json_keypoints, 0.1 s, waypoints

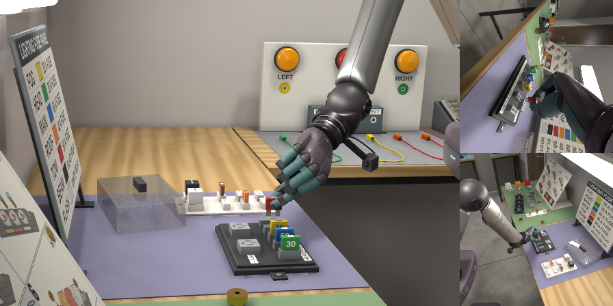R 472 323 921, 71 23 -66, -26 96 6, 0, tips 15 36 124, 16 54 126, 6 44 65, -10 42 58, -22 41 52. Camera 407 1306 1231, 14 -96 -23, -99 -15 3
{"arm": {"points": [386.0, 295.4, 1000.2, 474.3, 313.8, 920.4, 469.2, 333.1, 921.7], "thumb": [14.7, 35.7, 124.0], "index": [16.3, 53.8, 125.6], "middle": [6.3, 44.4, 64.5], "ring": [-9.7, 42.0, 57.6], "little": [-21.8, 41.4, 51.9]}}

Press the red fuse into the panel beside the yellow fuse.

{"arm": {"points": [386.7, 291.1, 990.3, 473.6, 315.5, 910.6, 467.3, 334.5, 912.0], "thumb": [15.6, 43.3, 122.2], "index": [17.1, 46.8, 123.4], "middle": [6.3, 44.5, 64.5], "ring": [-9.8, 40.5, 58.6], "little": [-21.3, 40.4, 52.4]}}
